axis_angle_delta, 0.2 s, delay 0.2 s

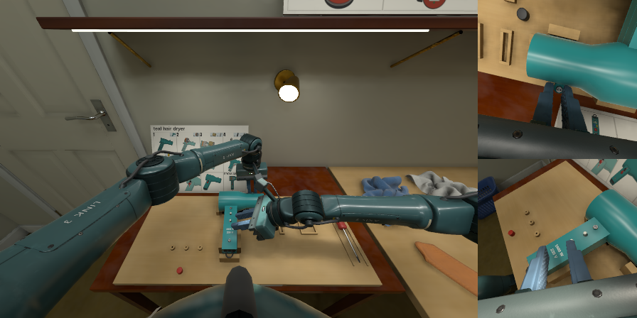R 377 3 852, 21 75 -63, 94 -32 -7, 26. L 541 -54 799, -8 -8 -99, 1 100 -8, 13. Base. Head 0 38. Camera 116 0 1290, 79 0 -61, 0 -100 0

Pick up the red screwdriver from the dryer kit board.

right position: 1.8 -9.6 0.5; rotation: -0.41 0.70 -0.59 22.5
left position: -0.9 0.2 4.8; rotation: -0.43 -0.15 -0.89 6.8
